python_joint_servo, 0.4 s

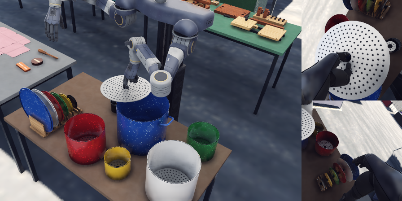R joints 88 97 -65 91 112 -89 -26, 404 -404 576, -12 -8 -99, 81 57 -14, 96, tips 15 -12 123, 21 106 124, 4 106 125, -13 107 122, -28 104 102. L joints 15 80 -89 127 76 -98 95, 225 27 393, -50 15 -86, -83 22 52, 30, tips 23 -76 100, 29 -129 112, 10 -112 126, -10 -38 59, -21 -37 54. Torso joints 724. Base. Camera 1171 938 1345, -59 -50 -64, -68 74 5
right.servo_j([1.541, 1.699, -1.131, 1.581, 1.952, -1.556, -0.458])
right.gripper.move(0.096)
right.move_thumb(0.015, -0.012, 0.123)
right.move_index(0.021, 0.106, 0.124)
right.move_middle(0.004, 0.106, 0.125)
right.move_ring(-0.013, 0.107, 0.122)
right.move_little(-0.028, 0.104, 0.102)
left.servo_j([0.268, 1.390, -1.555, 2.216, 1.332, -1.718, 1.657])
left.gripper.move(0.030)
left.move_thumb(0.023, -0.076, 0.100)
left.move_index(0.029, -0.129, 0.112)
left.move_middle(0.010, -0.112, 0.126)
left.move_ring(-0.010, -0.038, 0.059)
left.move_little(-0.021, -0.037, 0.054)
torso.move(0.724)
base.move(0.000, 0.000, 0.000)

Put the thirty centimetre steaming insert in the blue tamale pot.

right.servo_j([1.542, 1.698, -1.132, 1.580, 1.952, -1.556, -0.460])
left.servo_j([0.265, 1.392, -1.553, 2.218, 1.330, -1.720, 1.661])
left.move_index(0.020, -0.134, 0.108)
left.move_middle(-0.003, -0.108, 0.125)
left.move_little(-0.020, -0.038, 0.054)
base.move(0.000, 0.016, 0.023)
